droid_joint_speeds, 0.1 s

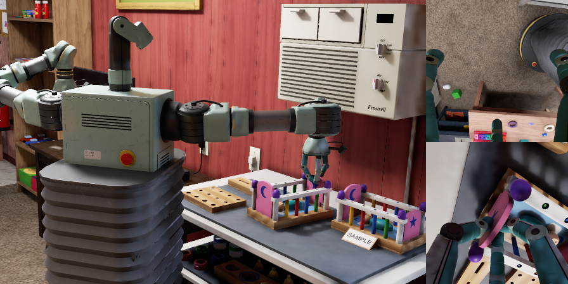R joints 102 76 -107 91 -121 102 26, 434 -539 131, 1 -3 -100, -73 68 -3, 4, tips 0 -13 147, 6 5 145, -7 5 145. L joints 99 71 -71 117 -134 147 -99, 370 372 288, 0 0 -100, 0 -100 0, 142, tips 0 82 147, 71 -41 147, -71 -41 147. Torso joints 310. Base. Camera -1393 -652 669, 94 25 -23, 26 -97 2

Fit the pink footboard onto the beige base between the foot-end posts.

[-0.07, 0.00, 0.00, -0.01, 0.03, -0.09, 0.04, 0.91, 0.000, 0.000, 0.000, 0.000, 0.000, 0.000, 0.000, 0.000, 0.000, 0.00, -0.01, 0.00, 0.00, 0.00, 0.00, 0.00, 0.00, 0.000, 0.000, 0.000, 0.000, 0.000, 0.000, 0.000, 0.000, 0.000, 0.000, 0.000, 0.000, 0.00]
